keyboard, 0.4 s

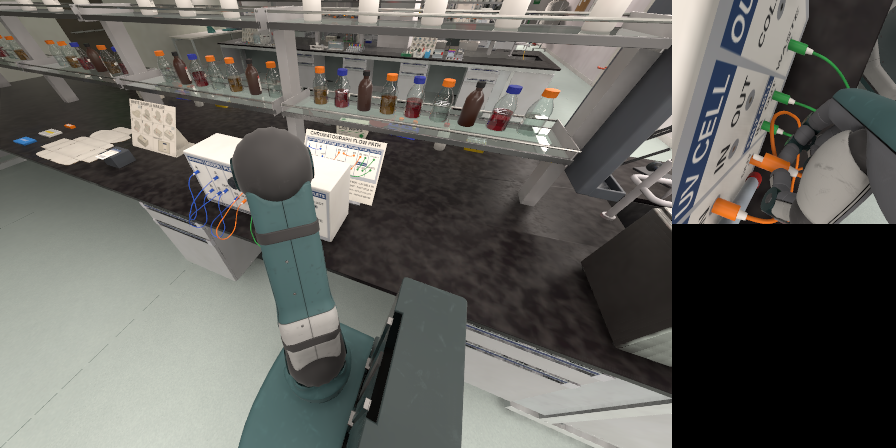R -209 566 649, -51 48 71, 46 85 -25, 0, tips 17 35 106, 19 56 108, 6 45 63. Base. Head -66 46. Camera 1559, 0 72 70, 100 0 0

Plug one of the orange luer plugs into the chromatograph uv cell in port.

> d5 w11 l1
